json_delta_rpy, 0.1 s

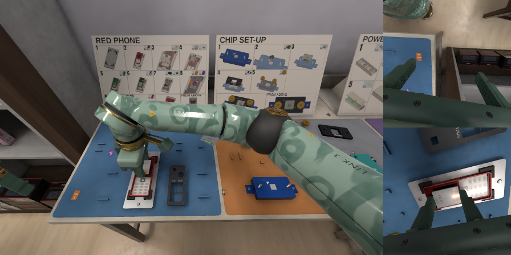R 398 144 36, 0 4 -100, -100 1 0, 45. L 307 410 120, -1 0 -100, 17 99 -1, 110. Base. Head 0 48. Camera 175 1 448, 67 0 -74, 0 -100 0

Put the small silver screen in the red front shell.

{"right": {"position": {"x": 0.1, "y": -0.5, "z": -2.7}, "grip": 0.39}}
